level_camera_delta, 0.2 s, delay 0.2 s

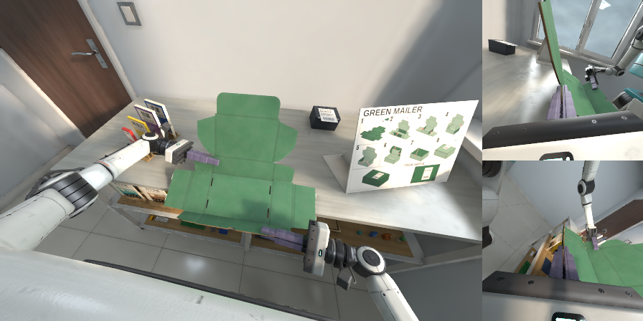R 73 515 157, -93 17 33, 11 -71 69, 3. L -93 454 391, 96 16 -23, -14 -42 -90, 2. Base. Head 11 49. Camera 1315, 0 75 66, 100 0 0

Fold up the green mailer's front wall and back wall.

R501487513466500506497 L500506498510500499498 B500500500
